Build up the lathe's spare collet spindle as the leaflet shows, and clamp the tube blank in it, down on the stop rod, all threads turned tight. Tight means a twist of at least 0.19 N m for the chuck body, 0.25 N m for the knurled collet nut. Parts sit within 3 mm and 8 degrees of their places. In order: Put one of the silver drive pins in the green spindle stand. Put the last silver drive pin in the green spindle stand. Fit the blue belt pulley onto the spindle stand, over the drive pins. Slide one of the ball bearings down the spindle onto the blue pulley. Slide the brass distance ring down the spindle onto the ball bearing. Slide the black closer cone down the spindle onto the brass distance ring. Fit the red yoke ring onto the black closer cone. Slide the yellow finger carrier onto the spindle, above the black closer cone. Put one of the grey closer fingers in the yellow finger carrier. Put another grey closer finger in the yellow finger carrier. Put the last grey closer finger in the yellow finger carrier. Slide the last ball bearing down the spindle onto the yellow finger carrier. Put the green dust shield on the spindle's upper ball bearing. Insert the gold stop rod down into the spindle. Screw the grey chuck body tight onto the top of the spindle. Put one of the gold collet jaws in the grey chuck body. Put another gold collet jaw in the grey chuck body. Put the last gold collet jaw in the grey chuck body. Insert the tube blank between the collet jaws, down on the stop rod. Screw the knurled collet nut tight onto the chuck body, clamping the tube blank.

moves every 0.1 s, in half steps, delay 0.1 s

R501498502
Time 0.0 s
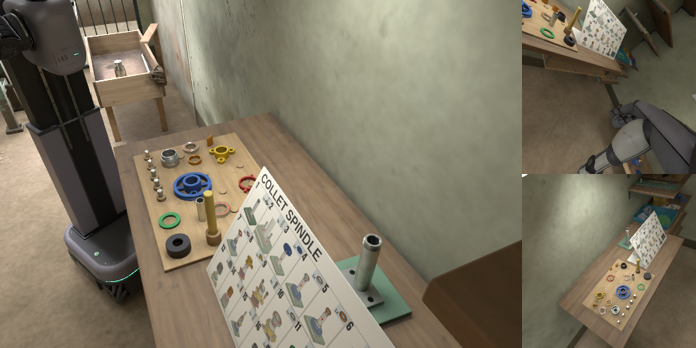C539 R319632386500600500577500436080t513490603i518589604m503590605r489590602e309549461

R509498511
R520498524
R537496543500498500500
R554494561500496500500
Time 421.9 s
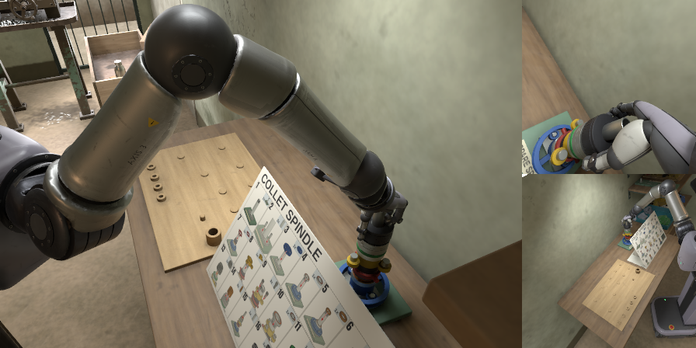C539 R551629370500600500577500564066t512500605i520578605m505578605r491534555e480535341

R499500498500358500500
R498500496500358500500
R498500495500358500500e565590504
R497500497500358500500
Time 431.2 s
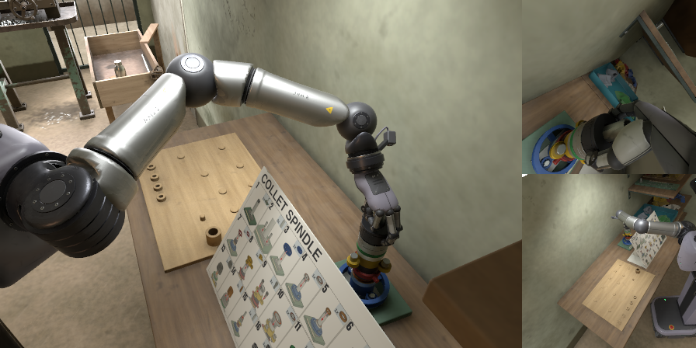C539 R551629370500600500537500407055t512505604i520573605m505573606r491534555e468568398

R496498500500512500500t501505500i499499500m500498499
R496498500500522500500t501514499i499495500m500494499r500501498
R498498501500538500500t502523498i499491500m500489499r500500497
R497498499500556500500i499489500m499489499
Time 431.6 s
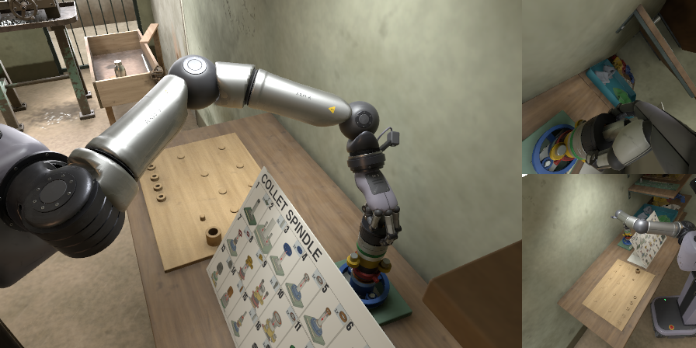C539 R551630370500600500529500404053t512507604i520573605m506573605r491534554e468569398

R497498499500570500500t503522497i498488499m499487498r500500498
R495498498500576500500t506522497m499486498r500500498
R495496498500572500500t509522497r500500498
R493496499500564500500t512522497r500500498
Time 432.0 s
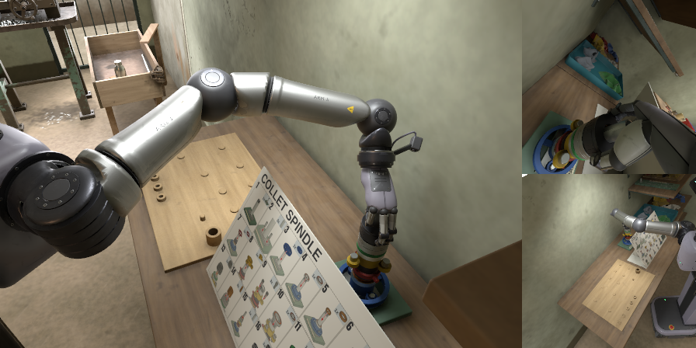C539 R551630370500600500494500400051t505509604i522572605m506573605r491534552e475573394

R496496500500550500500
R500498500500536500500t515522497i497488499r500501498
hold
Rt517522497m498488498r500501498
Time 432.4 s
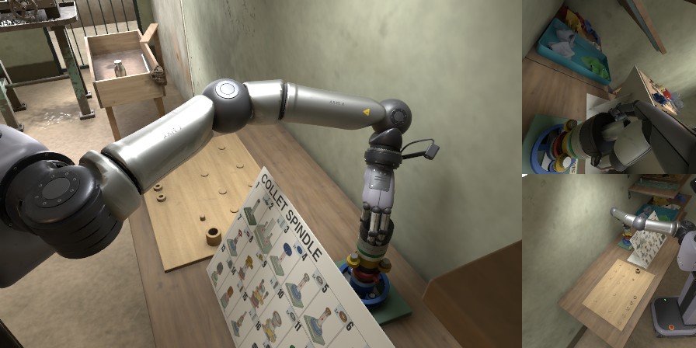C539 R550629370499600499468499405050t505509604i521572605m506572605r491534549e482576389

hold
Rt519522497r500501498
hold
hold
R505498498502528499500
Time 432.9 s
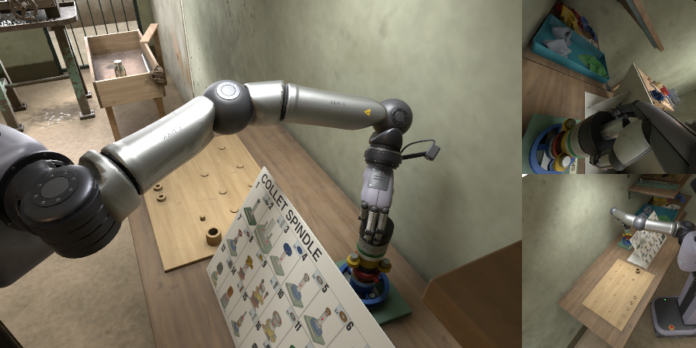C539 R550629370499600500466499406049t507509604i520572605m504570605r491536547e483576389

R505498498501548497500
R505498498500548500500
hold
hold
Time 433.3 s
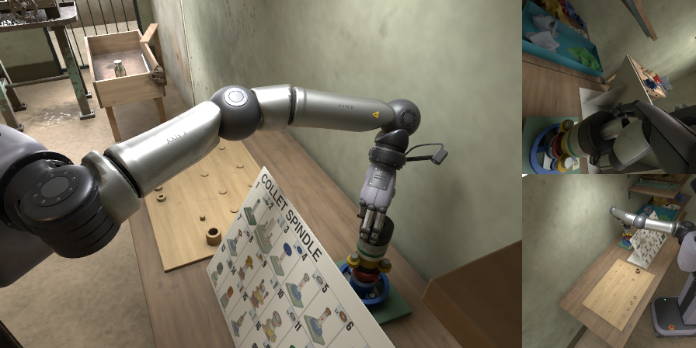C539 R550629371499600500450500413049t507509604i520572605m504570605r491536547e487578385

R505498496i497487499m499490498
R506498495501504497500
hold
hold
